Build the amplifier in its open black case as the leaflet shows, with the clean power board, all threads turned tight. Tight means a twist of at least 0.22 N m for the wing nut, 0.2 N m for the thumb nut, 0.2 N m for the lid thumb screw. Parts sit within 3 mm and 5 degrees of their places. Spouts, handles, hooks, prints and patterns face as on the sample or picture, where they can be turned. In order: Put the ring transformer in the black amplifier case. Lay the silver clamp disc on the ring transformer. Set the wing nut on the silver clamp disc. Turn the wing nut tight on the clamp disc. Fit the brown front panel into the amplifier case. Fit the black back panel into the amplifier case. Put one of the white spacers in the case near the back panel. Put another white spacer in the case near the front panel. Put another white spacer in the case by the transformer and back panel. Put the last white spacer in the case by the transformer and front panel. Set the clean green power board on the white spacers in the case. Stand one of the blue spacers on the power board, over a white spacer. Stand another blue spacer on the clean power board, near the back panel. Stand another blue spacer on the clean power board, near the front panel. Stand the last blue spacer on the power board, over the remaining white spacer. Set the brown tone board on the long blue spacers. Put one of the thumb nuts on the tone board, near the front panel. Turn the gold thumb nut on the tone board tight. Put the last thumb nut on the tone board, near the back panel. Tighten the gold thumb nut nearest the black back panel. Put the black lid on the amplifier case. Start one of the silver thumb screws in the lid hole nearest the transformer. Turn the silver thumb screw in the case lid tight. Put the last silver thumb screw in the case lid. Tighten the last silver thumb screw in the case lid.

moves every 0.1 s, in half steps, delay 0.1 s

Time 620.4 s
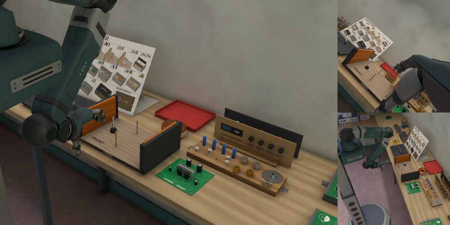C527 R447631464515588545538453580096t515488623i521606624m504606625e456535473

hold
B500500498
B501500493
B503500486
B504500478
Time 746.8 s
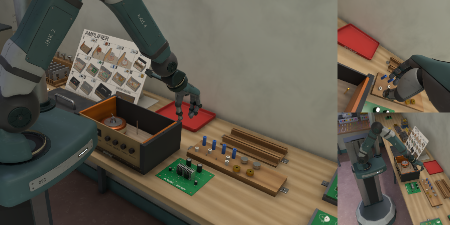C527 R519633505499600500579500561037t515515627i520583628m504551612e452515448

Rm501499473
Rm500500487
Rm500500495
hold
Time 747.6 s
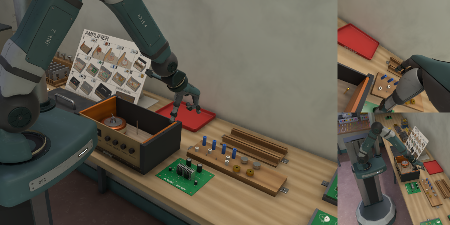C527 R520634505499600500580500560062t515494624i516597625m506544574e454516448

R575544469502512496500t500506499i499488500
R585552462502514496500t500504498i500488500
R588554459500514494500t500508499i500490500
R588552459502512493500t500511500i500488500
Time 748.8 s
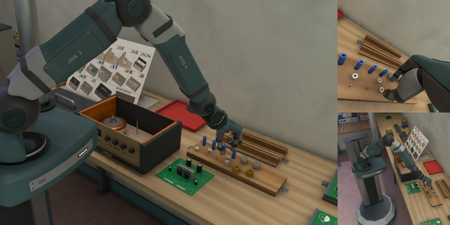C527 R555655490507600501589493545014t515525624i515564626m506544574e478535449

R500506500t501507499i501494499m500500499
R500520497t501511497i502491497m500500497
R500536497501502499500t500502499i500499499m500500499
R500546497t500499501i499506501m500500501
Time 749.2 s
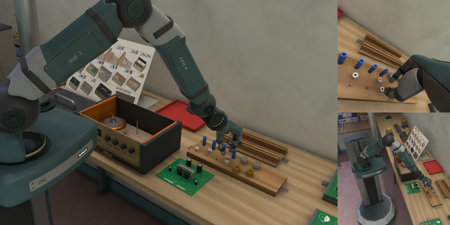C527 R555658489507600501589493545001t516534623i517555623m506544572e480537450

R501542499t499496502
R500530500
R499516499
hold
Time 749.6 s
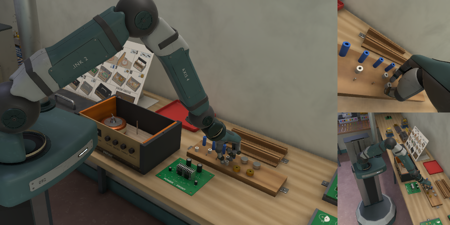C527 R555665489507600502589493544008t515531624i516563625m506544574e483542451

hold
R500500500t500502500i500499500
Rt500505500i500496500
Rt500505500i500495500
Rt500505500i500495500
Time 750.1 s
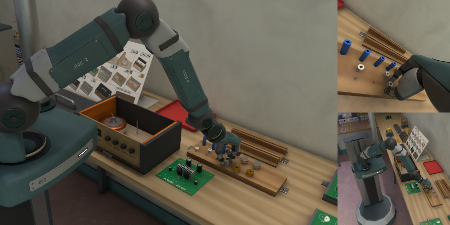C527 R555666489507600502589493544003t515534624i516560626m506544574e483542451

Rt500504500i500499500
Rt500501499i500498499
Rt500505498i501494498m500500498
R500490500m500500497
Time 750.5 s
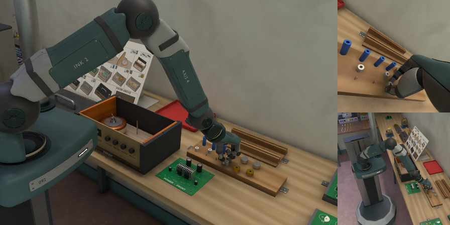C527 R555666489507600502589493544002t515535624i516559625m506544574e483542451

R500472500
R490450504500498500500m500500497
R477430508500496500500m500500497
R454428518500492497500m500500497
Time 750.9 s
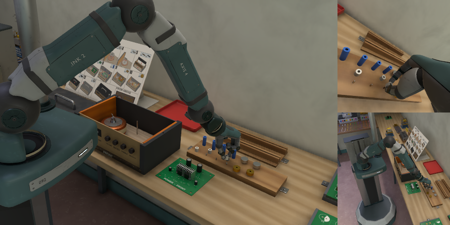C527 R553656490508600502589492545001t515535624i516559625m506544570e478535450

R430440530502488496500
R414450537503486497500t501505499m500500497
R410452538503486497500
R408454539503484497500
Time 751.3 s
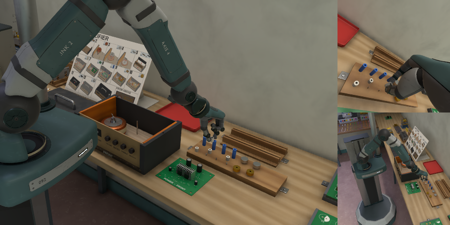C527 R537644497510599504584489553001t515535624i516558625m506544567e465523449

R407458541503482497500
R404472543503480497500
R401488543503480497500
R401500543503480497500
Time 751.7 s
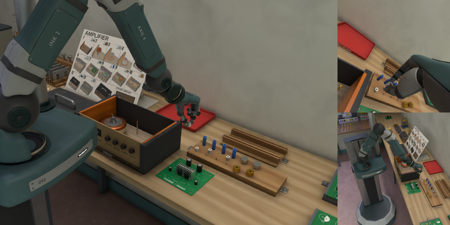C527 R517638505513599508575485564001t515535624i516558625m506544567e454516450

R402506542503478497500
R424516533503484497500
R457526521503490500500
R481524512
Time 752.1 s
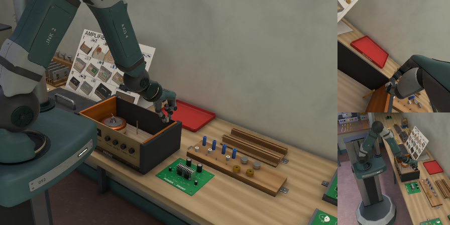C527 R502641512514598511567482572001t515535624i516558625m506544566e450516454

hold
hold
hold
R500502500
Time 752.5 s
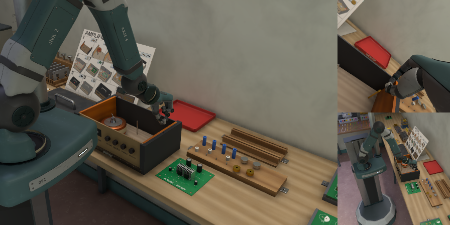C527 R501642513513598511567483572001t515535624i516558625m506544566e450517455

R500516500
R499530499
R500536500
R500534500
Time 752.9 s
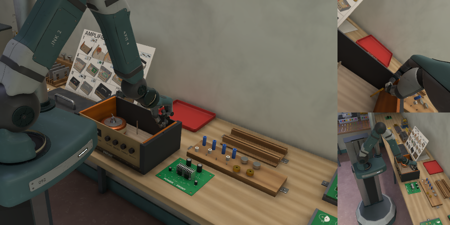C527 R501648513513598511567483572001t515535624i516558625m506544566e453520458

R500530500501500499500
R501528501503500497500
R500536500504500496500
R499544499506500495500
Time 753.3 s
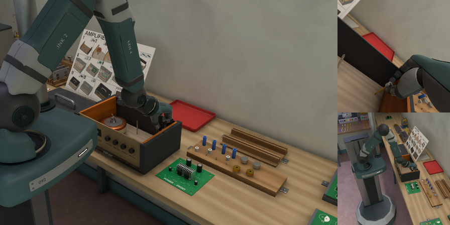C527 R501655513515598513566480572001t515536624i516559625m506544566e458525462

R499548499506500495500
R500546500
R500540500
R500532500
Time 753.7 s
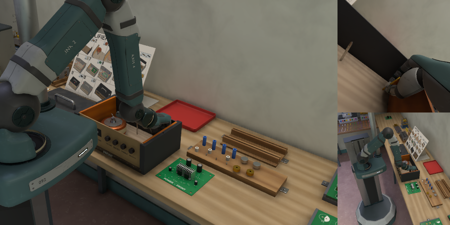C527 R501664513517597516566477572001t516536624i516559625m506544566e463533468

R500518500
R500506500
hold
hold
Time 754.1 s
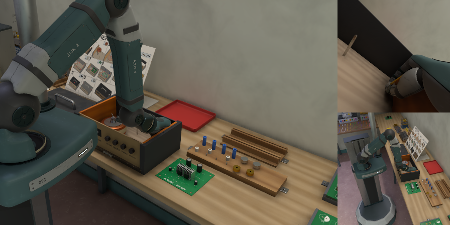C527 R501667513517597516566477572001t515536624i516559625m506544566e464535469

Rt500502499i500497499
Rt500501500i500501500
Rt500498500i500502500
Rt500496500i500504500
hold
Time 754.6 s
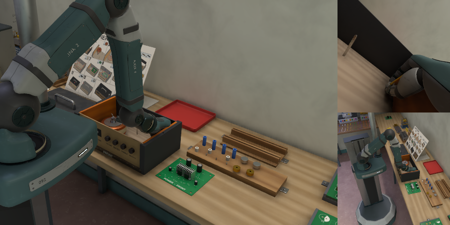C527 R501667513517597516566477572004t515534624i516561625m506544566e464535469

hold
hold
hold
R500490500
R500470500
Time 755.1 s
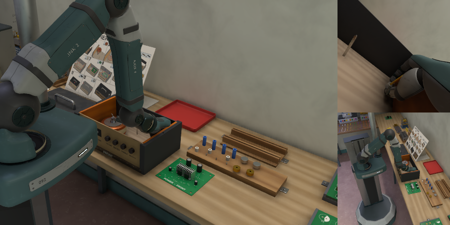C527 R501666513517597516566477572007t515532624i516563625m506544566e464535469

R501444499
R500420497
R499404499m500500502
R500398500t500499500m500498504
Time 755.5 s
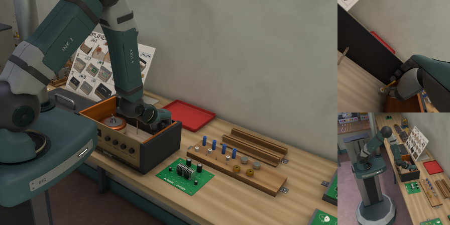C527 R501653513517597516566477572007t515531624i516563625m506544566e456523460

R517414498494500503500
R548444493483500505500m500499504
R577472491473500506500
R595490488469498507500m500500502
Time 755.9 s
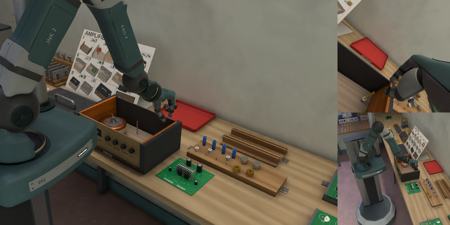C527 R507638512515599508566484573007t515531624i516563626m506542571e451515452

R598506485469496510500m500501502
R594522486470494512500
R574546488478494509500
R544572492488496505500m500501501
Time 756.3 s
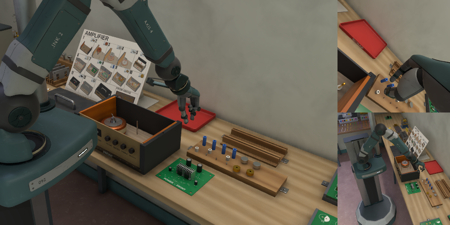C527 R527640509507599486564506576008t515531624i516563626m507543573e462523455

R519574494496498501500
R509556495497500500500
R504532496
hold
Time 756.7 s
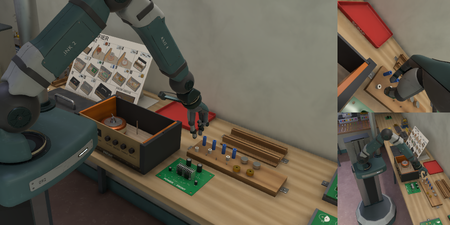C527 R531654507505598482563511577008t515531624i516563626m507544574e468531459

R500502500
hold
hold
R497514500500500500500
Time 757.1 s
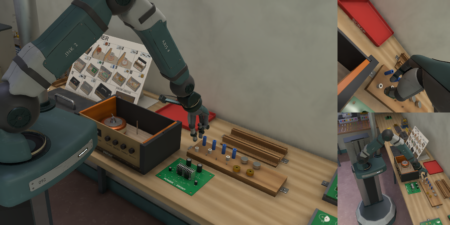C527 R531655507506598482563510577008t515531624i516563626m507544574e468531459

R497528500
R499540501
R499546501
R497540500
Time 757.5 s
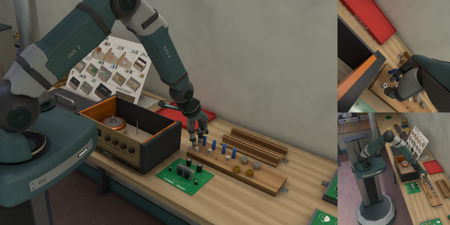C527 R531662507505598482563511577008t515531624i516563626m507544574e471536461

R499526499
R500510500
hold
hold
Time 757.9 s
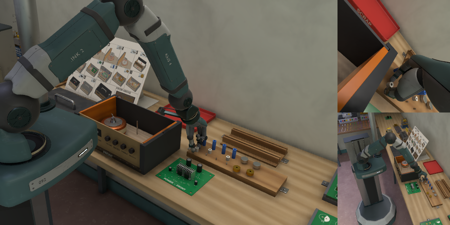C527 R531666507506598482563510577008t515531624i516563626m507544574e473538462

Rt500504500i500495500
hold
Rt500504500i500495500
Rt500504500i500498500
Rt500504500i500499499
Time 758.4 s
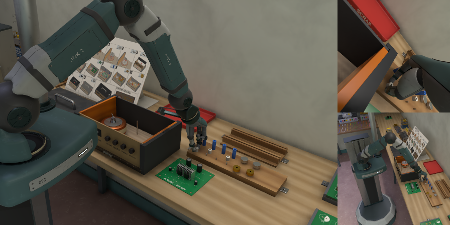C527 R531666507506598482563510577003t515534624i516560626m507544574e473538462

Rt500501500i501496499
R500498500t500502499i501494498m500500498
R500484500m500500497
R499464499t500504499m500500497
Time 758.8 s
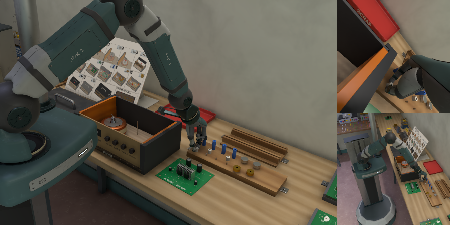C527 R531665508506598482563510577002t515534624i516558625m507544572e472537462

R497438497m500500497
R494416497m500500497
R486402494499498501500
R473402489
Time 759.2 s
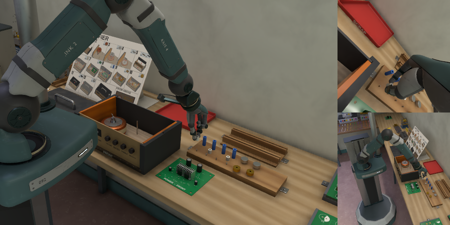C527 R529648507506598482563511577002t515535625i516558625m507544569e465526456

R447430481497494503500
R420462473496490504500t501505498i501495499m500500499
R406484467494488503500t501506498
R401496464494488505500m500500498
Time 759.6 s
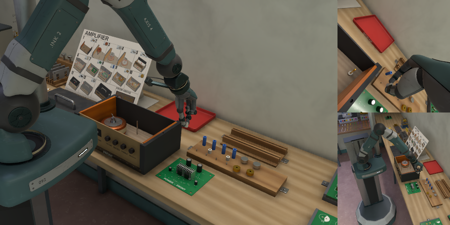C527 R514638502506598480558513581001t515535624i516558626m507544568e453516450

R398500464494488505500t501505499
R398502467494486505500
R401506467493486504500
R409512470496486504500
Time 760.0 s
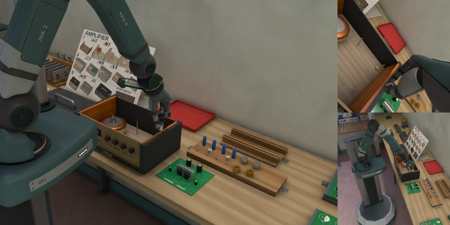C527 R493638494505597476549518585001t515535624i516558626m507544567e442510444

R438522481496490504500
R471528492
R489520500
hold
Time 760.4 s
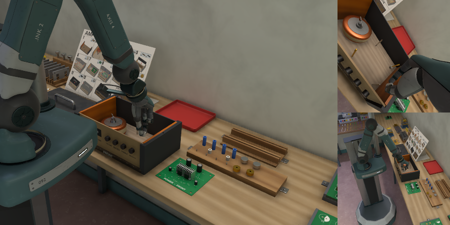C527 R485643491505597475545521587001t516535624i516558626m507544567e441509445

hold
hold
R501518501
R501536504500498500500
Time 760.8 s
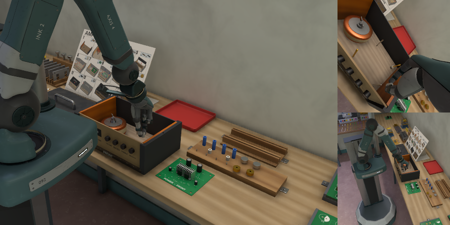C527 R484644491504597475545521587001t516535624i516558626m507544567e442510446

R500546506
R500544503
R499536499500498500500
R499528499497498500500
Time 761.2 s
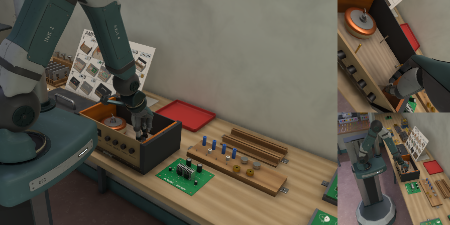C527 R484653492505597474544521587001t516535624i516558626m507544567e448515453

R499526501493494504500
R499530501488492505500
R500536500490492504500
R500542500494494503500
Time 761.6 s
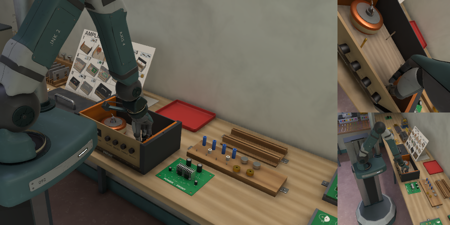C527 R484660492503595469539528588001t516535624i516558626m507544567e452519458

R500540500
R499536499
R499522499
hold
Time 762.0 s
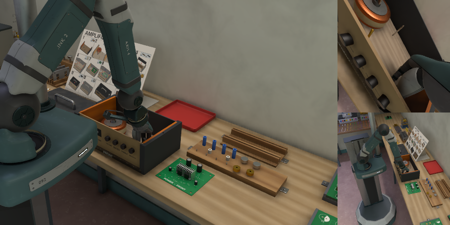C527 R484667492503595468538529588001t516535624i516557625m507544567e457524462

hold
Rt501504499i500497499
Rt500501500i500499500
Rt500499500i500501500
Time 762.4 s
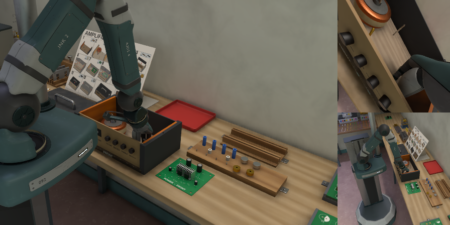C527 R484667492503595468538529588001t516535625i516557625m507544567e456524462

Rt500497500i500503500
Rt500496500i500505500
R500500500
hold
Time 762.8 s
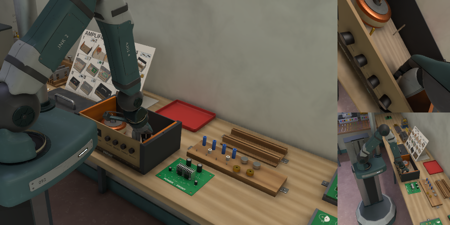C527 R484667492503595468538529588006t516531625i516559625m507544567e456524462

Ri499504501
R501498501i499504501
R500480500i499505501
R500456500
R499426499i500501500m500500502
